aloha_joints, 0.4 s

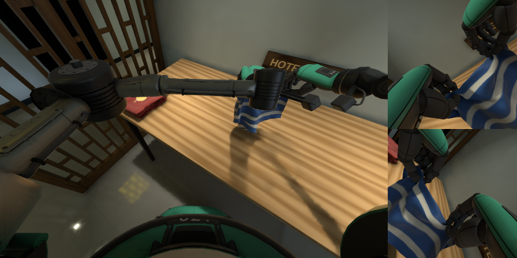R joints 149 102 -143 122 83 -34 -11, 495 -321 1041, 42 9 -90, 77 50 40, 0, tips 16 45 122, 20 59 126, 5 54 123, -13 51 122, -28 53 110. L joints 89 1 -89 97 22 -83 76, 488 -191 1044, 43 -3 -90, -84 34 -42, 0, tips 20 -46 121, 24 -60 126, 4 -55 124, -12 -52 122, -28 -53 109. Torso joints 280. Base. Head 0 48. Camera 116 0 1326, 60 0 -80, 0 -100 0
[1.549, 0.010, -1.549, 1.691, 0.388, -1.448, 1.334, 0.00, 0.020, -0.046, 0.121, 0.024, -0.060, 0.126, 0.004, -0.055, 0.124, -0.012, -0.052, 0.122, -0.028, -0.053, 0.109, 2.599, 1.775, -2.498, 2.121, 1.454, -0.587, -0.189, 0.00, 0.016, 0.045, 0.122, 0.020, 0.059, 0.126, 0.005, 0.054, 0.123, -0.013, 0.051, 0.122, -0.028, 0.053, 0.110, 0.280, 0.000, 0.000, 0.000, 0.001, 0.839]

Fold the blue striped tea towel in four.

[1.550, 0.010, -1.548, 1.691, 0.389, -1.448, 1.333, 0.00, 0.019, -0.067, 0.110, 0.020, -0.041, 0.118, 0.004, -0.049, 0.122, -0.012, -0.052, 0.122, -0.028, -0.053, 0.109, 2.650, 1.790, -2.538, 2.122, 1.446, -0.605, -0.193, 0.00, 0.019, 0.067, 0.111, 0.020, 0.040, 0.118, 0.005, 0.048, 0.121, -0.013, 0.051, 0.122, -0.028, 0.053, 0.110, 0.280, 0.000, 0.000, 0.000, 0.000, 0.838]
